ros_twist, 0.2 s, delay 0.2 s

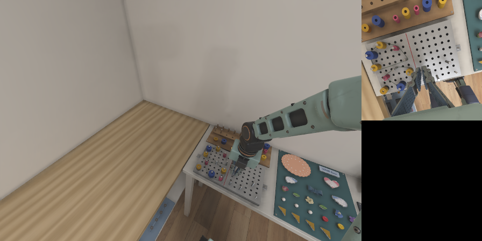R 387 180 62, 10 1 -99, 11 -99 0, 6. Base. Camera -13 185 647, 60 45 -66, 60 -80 0

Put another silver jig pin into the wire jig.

twist: {linear: {x: -0.001, y: 0.000, z: -0.026}, angular: {x: 0.00, y: 0.00, z: 0.00}}
gripper: {position: 0.000}
cmd_vel: {linear: {x: 0.000, y: 0.000}, angular: {z: 0.00}}
